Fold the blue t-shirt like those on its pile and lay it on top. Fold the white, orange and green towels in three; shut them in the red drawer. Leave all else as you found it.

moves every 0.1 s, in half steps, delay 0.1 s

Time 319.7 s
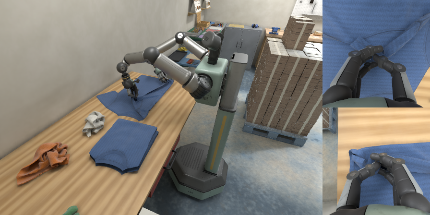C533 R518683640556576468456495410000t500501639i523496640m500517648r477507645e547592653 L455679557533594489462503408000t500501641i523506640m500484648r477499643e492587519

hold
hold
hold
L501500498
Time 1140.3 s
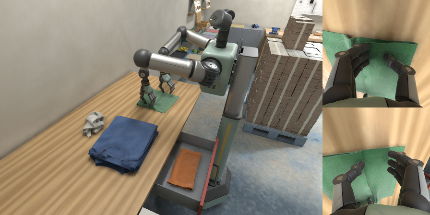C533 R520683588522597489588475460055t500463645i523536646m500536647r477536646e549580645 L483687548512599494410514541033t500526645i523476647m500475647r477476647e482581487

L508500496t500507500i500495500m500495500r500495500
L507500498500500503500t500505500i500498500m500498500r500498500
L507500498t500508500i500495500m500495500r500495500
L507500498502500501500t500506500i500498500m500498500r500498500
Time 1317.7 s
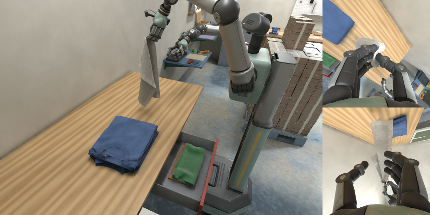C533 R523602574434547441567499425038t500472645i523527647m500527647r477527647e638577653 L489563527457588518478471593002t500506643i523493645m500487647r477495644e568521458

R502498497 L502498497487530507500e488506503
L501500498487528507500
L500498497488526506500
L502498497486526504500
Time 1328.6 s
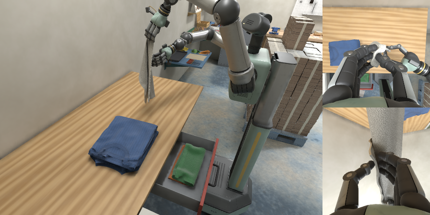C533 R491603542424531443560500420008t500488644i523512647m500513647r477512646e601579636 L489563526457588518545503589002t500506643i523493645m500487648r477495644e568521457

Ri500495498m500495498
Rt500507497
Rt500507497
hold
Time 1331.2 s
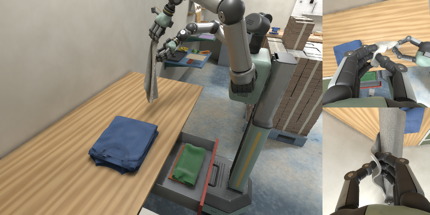C533 R499598549429549449563512423002t500492642i523506644m500512646r477507644e608565635 L496564525459589518559511580002t500506643i523493645m500487648r477495644e572520454

R530480517520498491500 L525502497493516502500e492504491
R532480515520498491500i500499500 L524504496493516502500e493504492
R530482517522496492500t500507497 L521504496493516502500
R530482517522496492500m500493498 L521504496492516501500
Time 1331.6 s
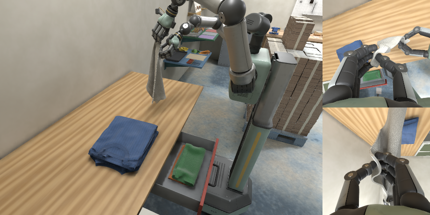C533 R506595553434561456566519427002t500493642i523506644m500512646r477506645e611556633 L500565525460590518568516571002t500506643i523493645m500487648r477495644e571520451

R530482517520498491500 L521504499493516499500
R530482517520498491500 L523506500493516499500
R532484515522496492500i500499500 L521508499493516502500
R532484515522496492500t500507497 L520508498493516502500
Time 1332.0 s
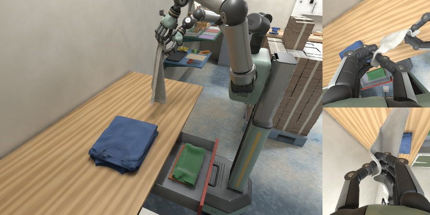C533 R512591557439572465569526433002t500493643i523505644m500513646r477506645e615548629 L505566525462591518577520561002t500506642i523493645m500487648r477495644e573520450

R532482515522496492500e514460473 L522508497493516502500
R531484512520498491500 L521508499492516501500
R533484513520498491500 L521508499493516499500
R532486515522496492500t500508497m500492498r500498500 L520510501494514501500
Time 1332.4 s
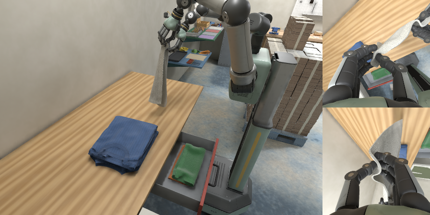C533 R519588560445580476573532440002t500493643i523505644m500513646r477506645e618540624 L509568524462591517583525550002t500506642i523493645m500487648r477495644e574519448

R532484515522496492500 L520512501493516502500
R533484513522498492500 L520514501492516501500
R531484512522498492500i500498499r500498499 L520512501492516501500
R531484512520498491500t500508496i500498500m500491497 L522512502493516502500
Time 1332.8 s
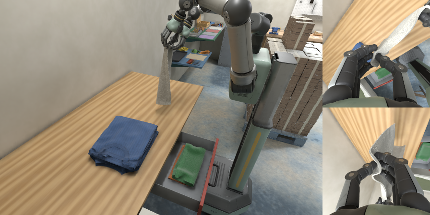C533 R526586564451586488577537447002t500493643i523505644m500513647r477506645e621534618 L513571525464592516588528538002t500506642i523493645m500487648r477495644e575519447

R533486513520496491500r500498499 L522514502494516501500
R534486512522496492500 L520516501494516501500
R532484511522498492500e523466455 L519516502492516501500
R532484511519498492500r500498499e530462450 L520516503492516501500e490504503
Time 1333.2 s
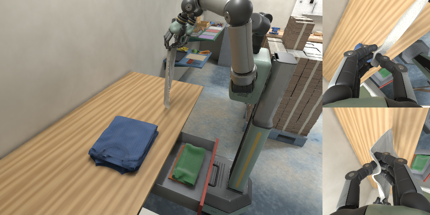C533 R532583567457590501580539455002t500493643i523504645m500513647r477505645e624528611 L517575525465592516592531525002t500506642i523494645m500487648r477495644e575519445

R534482509522496492500e526468452 L522516505493516502500e484506500
R531486509519496492500e514478460 L519516502494514501500e486506499
R519492505512500494500 L512510502496510499500e490504503
Le495502503
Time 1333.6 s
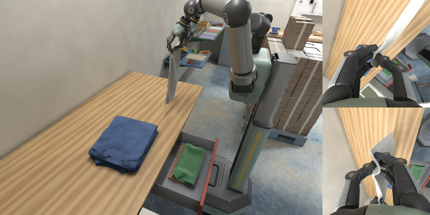C533 R539579570462591514584541464002t500493643i523504645m500513647r477505644e630521601 L521579526466593515594533513002t500506642i523494645m500487648r477495644e573520445

R502498501500500500500
hold
hold
hold
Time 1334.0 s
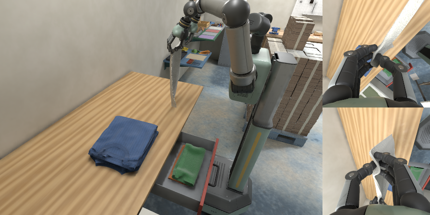C533 R540579570463592516584540464002t500493643i523504645m500513647r477505644e630520600 L521579526466593515594532511002t500506642i523494645m500487648r477495644e573520445

L506498499
hold
hold
hold
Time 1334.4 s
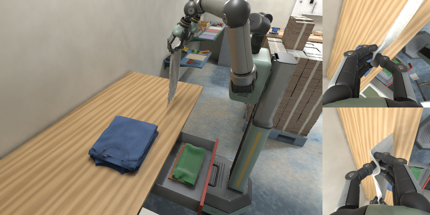C533 R540579570463591516584540464002t500493643i523504645m500513647r477505644e630520600 L521579526466593515594532511002t500506642i523494645m500487648r477495644e573520445

hold
hold
hold
hold
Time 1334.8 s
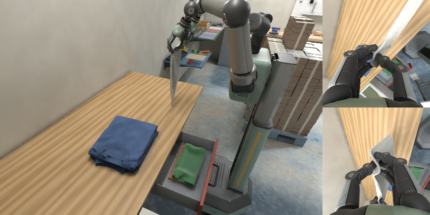C533 R540579570463592516584540464002t500493643i523504645m500513647r477505644e630520600 L521579526466593515594532511002t500506642i523494645m500487648r477495644e573520445

hold
hold
hold
hold
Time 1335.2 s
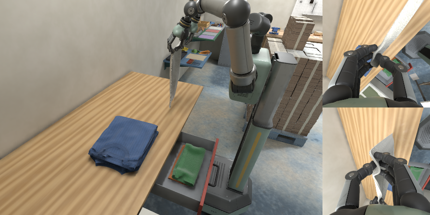C533 R540579570463592516584540464002t500493643i523504645m500513647r477505644e630520600 L521579526466593515594532511002t500506642i523494645m500487648r477495644e573520445

hold
hold
hold
hold
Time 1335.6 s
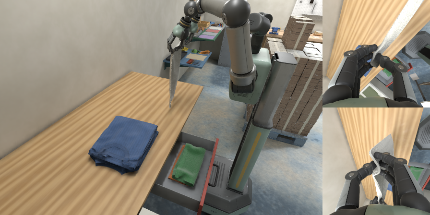C533 R540579570463592516584540464002t500493643i523504645m500513647r477505644e630520600 L521579526466593515594532511002t500506642i523494645m500487648r477495644e573520445

hold
hold
hold
hold
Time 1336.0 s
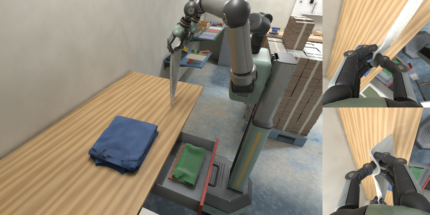C533 R540579570463592516584540464002t500493643i523504645m500513647r477505644e630520600 L521579526466593515594532511002t500506642i523494645m500487648r477495644e573520445

hold
hold
hold
hold
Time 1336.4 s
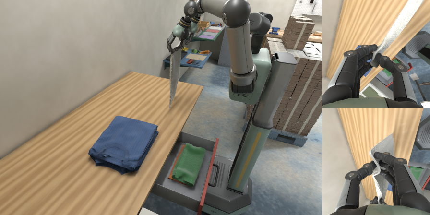C533 R540579570463591516584540464002t500493643i523504645m500513647r477505644e630520600 L521579526466593515594532511002t500506642i523494645m500487648r477495644e573520445

hold
hold
hold
hold
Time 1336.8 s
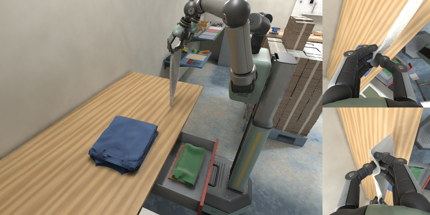C533 R540579570463592516584540464002t500493643i523504645m500513647r477505644e630520600 L521579526466593515594532511002t500506642i523494645m500487648r477495644e573520445

hold
hold
hold
hold
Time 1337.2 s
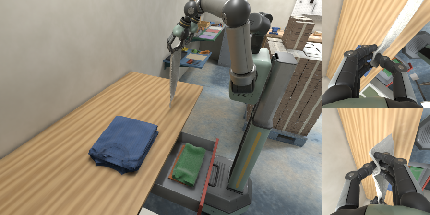C533 R540579570463592516584540464002t500493643i523504645m500513647r477505644e630520600 L521579526466593515594532511002t500506642i523494645m500487648r477495644e573520445

hold
R520498501500500497500e514496498 L521498499497502500500
R538500500498500496500e531490499 L538498500496504499500
R548500500497500495500e532492505 L547498499497506498500
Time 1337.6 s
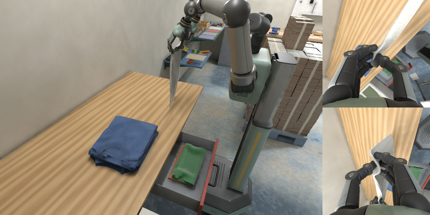C533 R540579570463592516584540464002t500493643i523504645m500513647r477505644e631520600 L521579526466593515594532511002t500506642i523494645m500487648r477495644e574520445

R547498499497500495500 L548498497497506498500
R544500497498500493500 L544500497495506496500
R541502494498500493500 L539502493495506496500
R540502491498500493500 L539502490495508496500
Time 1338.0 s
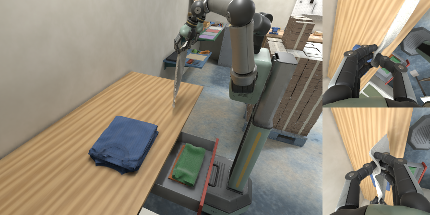C533 R551579570467594514586535463002t500493643i523504645m500513647r477505644e638519601 L532579526469594513595531505002t500506642i523494645m500487648r477495644e576519444

R543500488498500493500 L541502487497508495500
R542500485498500493500 L542500485497508495500
R541500481498500493500 L542500482495508496500
R539502483497500495500 L539500483495508496500e500504487
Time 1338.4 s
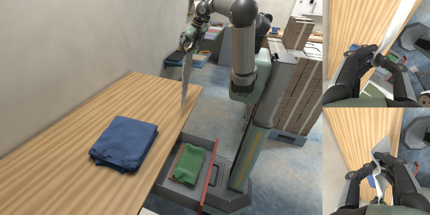C533 R559580567472595512588530463002t500494643i523504645m500513647r477505644e641519603 L541580524473595512596528498002t500506643i523494645m500487648r477495644e578519441

R540502486497500495500 L539502483497508495500e494506488
R540504486498500493500t500508496 L539504483495508493500e494506488
R539504483 L539504483494508495500e496504489
R541504481498500496500 L539504483495508496500e496504489
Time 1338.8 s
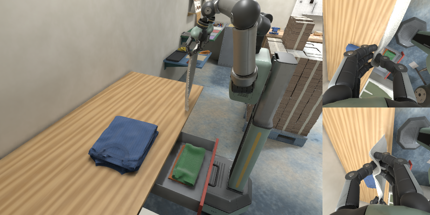C533 R568581564476597510589526462002t500494643i523504645m500513647r477505644e644519605 L549581520476597510597524492002t500506643i523494645m500487648r477495644e578520437

R539506483497500495500 L541506484497508495500
R538510484496500492500 L538512484495508493500
R536516487498500493500 L535516485495508493500
R530524488498500493500 L530524488495508493500
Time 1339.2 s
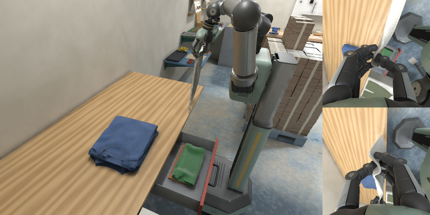C533 R576583560480598508590521462002t500494643i523504645m500513647r477505644e646520607 L558583516480598508597521485002t500506643i523494645m500487648r477495644e578521435

R523528490497500495500e497508513 L526528490497506495500
R514518496 L515518494
hold
hold
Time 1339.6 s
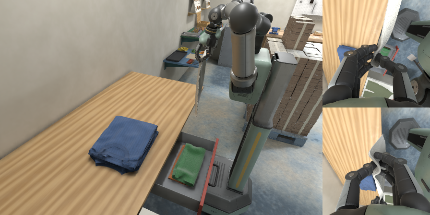C533 R581588558484598507590518461002t500494643i523504645m500513647r477505644e646521609 L562588514484598507597517480002t500506643i523494645m500487648r477495644e575523433

hold
hold
hold
R501500498 L500500500
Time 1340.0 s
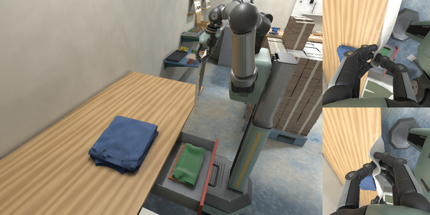C533 R581588558484598506591518461002t500494643i523504645m500513647r477505644e646521610 L563588514484598507597517480002t500506643i523494645m500487648r477495644e575523433

L500500500500502500500
hold
hold
hold
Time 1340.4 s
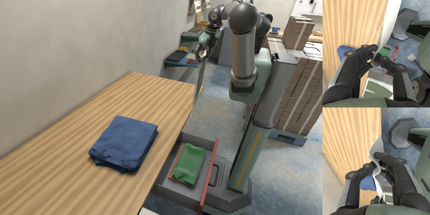C533 R581588558484598506591518461002t500494643i523504645m500513647r477505644e646521610 L562588514484598507596517480002t500506643i523494645m500487648r477495644e575523433

hold
hold
hold
hold
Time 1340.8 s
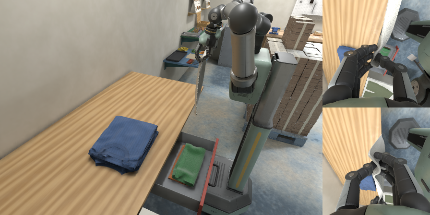C533 R581588558484598506591518461002t500494643i523504645m500513647r477505644e646521610 L562588514484598507596517480002t500506643i523494645m500487648r477495644e575523433

hold
hold
hold
hold
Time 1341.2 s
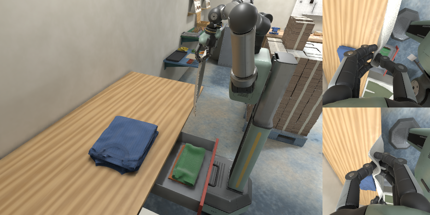C533 R581588558484598506591518461002t500494643i523504645m500513647r477505644e646521610 L562588514484598507596517480002t500506643i523494645m500487648r477495644e575523433

hold
hold
hold
hold
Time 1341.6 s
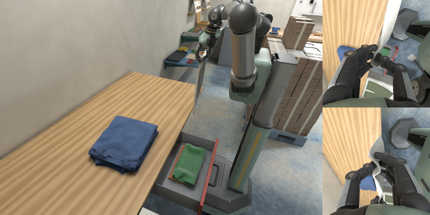C533 R581588558484598506591518461002t500494643i523504645m500513647r477505644e646521610 L562588514484598507596517480002t500506643i523494645m500487648r477495644e575523433

hold
hold
hold
hold
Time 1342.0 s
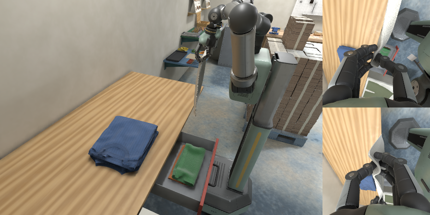C533 R581588558484598506591518461002t500494643i523504645m500513647r477505644e646521610 L562588514484598507596517480002t500506643i523494645m500487648r477495644e575523433

hold
hold
hold
hold
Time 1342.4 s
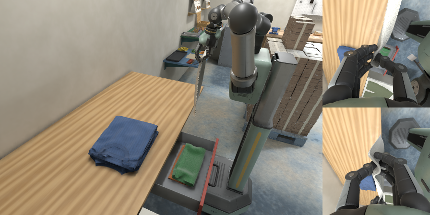C533 R581588558484598506591518461002t500494643i523504645m500513647r477505644e646521610 L562588514484598507596517480002t500506643i523494645m500487648r477495644e575523433

hold
hold
hold
hold
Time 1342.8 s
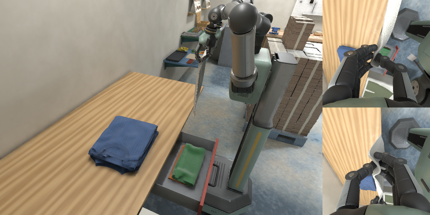C533 R581588558484598506591518461002t500494643i523504645m500513647r477505644e646521610 L562588514484598507596517480002t500506643i523494645m500487648r477495644e575523433

hold
R506500499501500498500
R515504494 L504504498498500499500
R527508488498500499500 L505508497
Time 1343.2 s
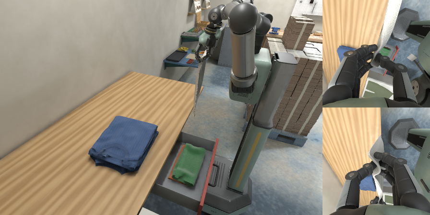C533 R581588558484599507591517461002t500494643i523504645m500513647r477505644e646521609 L562588514484599507596517480002t500506643i523494645m500487648r477495644e575523433

R526516490498500499500 L506516499
R517524495 L506524499
R507530498 L501532498
R501534498 L501534498
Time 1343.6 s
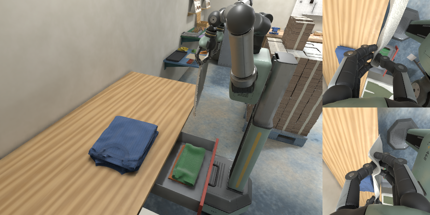C533 R586593556485599506591516461002t500494643i523504645m500513647r477505644e646523612 L563593514485599506597516480002t500506643i523494645m500487648r477495644e573524433

R501536498 L501534498
R504534498 L501534498e472514503
R506534499500500503500 L503534500502500501500e462518506
R502536501e474514513 L500536500e465516508
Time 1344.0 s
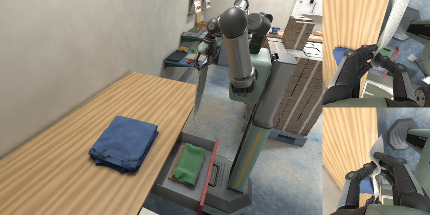C533 R586601556485599506591517461002t500494643i523504645m500513647r477505644e642525615 L563601514485599506597516480002t500506643i523494645m500487648r477495644e568527433

R495546503e453522517 L496548502
R485558506 L489558504
R478562511 L485562506
R476562511 L484562508
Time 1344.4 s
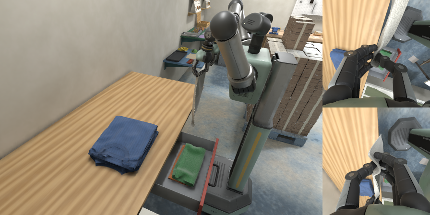C533 R583612557484599506591517461002t500494643i523504645m500513647r477505644e633529618 L560612515484599507597517480002t500506643i523494645m500487648r477495644e560530435

R476560511 L481560508
R473558512 L478558508
R468554515500500500500e459520500 L473554512500498500500e470518527
R462550518 L469550513501494498500e470518527
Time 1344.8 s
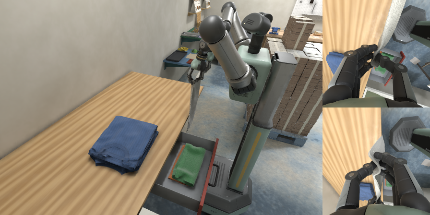C533 R576626560484599506591517461002t500494643i523504645m500513647r477505644e623534619 L555626517485599506597516480002t500506643i523494645m500487648r477495644e552534441

R459548519500500500500 L465546515501494498500e469522526
R457544519 L461544517501494498500
R453542521498500499500 L458542518501494498500
R450540521 L457540519501494498500
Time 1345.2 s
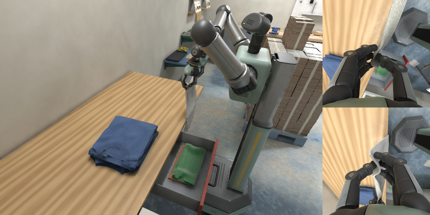C533 R566637564485599506591516461002t500494643i523504645m500513647r477505644e615539620 L546637521486599506598515485002t500506643i523494645m500487648r477495644e545539447

R453538521501500498500 L457538519500494500500
R453538521501500498500 L455538521500496500500
R453538521e470526499 L455536521501496498500
R450538521m500490497e471526498 L454538519501494498500
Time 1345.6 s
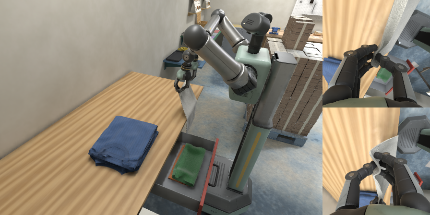C533 R555646569487599506591514461002t500494643i523504645m500513647r477505644e607545620 L536646526487599505598513489002t500506643i523494645m500487648r477495644e539545453

R450538521498500499500e470528496 L454540519501490498500
R451540520e470530496 L454540519501488498500
R453540521498500499500e468530495 L453538521501488498500
R453540521 L453538521501488498500
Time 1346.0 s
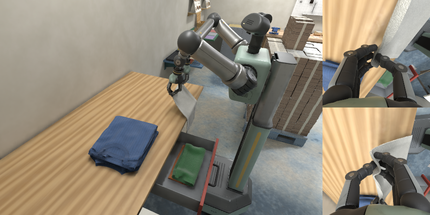C533 R543655574489599505591512461002t500494643i523504645m500513647r477505644e600551619 L525655530489599505599511496002t500506643i523494645m500487648r477495644e534552458

R453538521500500500500 L451540523501488498500
R453538521 L451538523501486498500
R450534521498500499500 L448534523501486498500
R447532522 L447532524501486498500
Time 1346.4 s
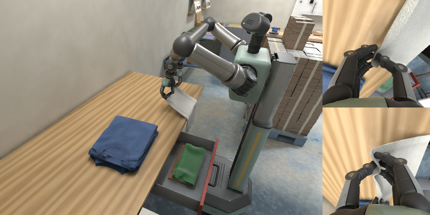C533 R532664579490599505591511461002t500494643i523504645m500513647r477505644e593558617 L513664535490599504599509506002t500506643i523494644m500487648r477495644e530558465

R446528523 L446528523502486501500e491526537
R444524525 L446524523503486502500e494524533
R444520525502500504500 L444520525505486504500r500501500
R444520525503500505500 L442520525505486504500
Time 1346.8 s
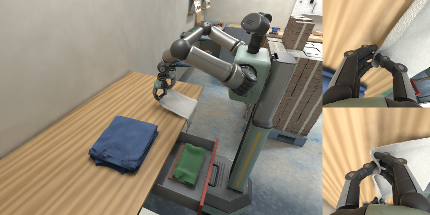C533 R519670584490599504591511461002t500494643i523504645m500513647r477505644e587565614 L501670541490599504598509517002t500506643i523494644m500487648r477495644e528564472

R442518525503500505500 L440518527503486505500
R440516527501500506500e472540480 L442518525503484505500t500492497
R442516525501500506500e472544478 L442516525505486504500i500501500
R442514525503500505500e473540470 L442514528505486504500
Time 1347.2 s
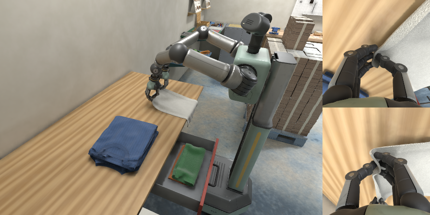C533 R506675590487599505591514461002t500494643i523504645m500513647r477505644e582571610 L487675546487599506595511528001t500506643i523494644m500487648r477495645e527571480

R440512524504500508500e473546470 L440512527505486507500
R440510524503500510500e474548472 L442510525505488509500m500512496
R442510525504500511500e477544468 L442510525507490511500t500492496i500502499
R443508526507500513500e480546471 L440508527507490513500
